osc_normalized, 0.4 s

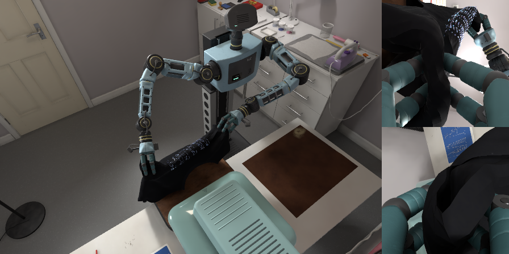R 355 -729 1038, 76 -34 -56, -51 23 -83, 1, tips 18 -5 132, 19 12 132, -19 10 132, -19 -6 132. L 319 -296 1012, 5 -98 -20, 1 -20 98, 0, tips 18 0 128, 19 -16 129, -19 -18 130, -19 0 128. Camera 995 -825 1991, -59 31 -74, 53 85 -7

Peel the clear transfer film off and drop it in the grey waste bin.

[-0.220, 0.001, -0.203, -0.007, -0.016, -0.018, 1.00, 0.000, 0.000, 0.000, 0.000, 0.000, 0.000, 0.000, 0.000, 0.000, 0.000, 0.000, 0.000, -0.220, -0.003, -0.185, 0.000, 0.000, 0.000, 1.00, 0.000, 0.000, 0.000, 0.000, 0.000, 0.000, 0.000, 0.000, 0.000, 0.000, 0.000, 0.000]
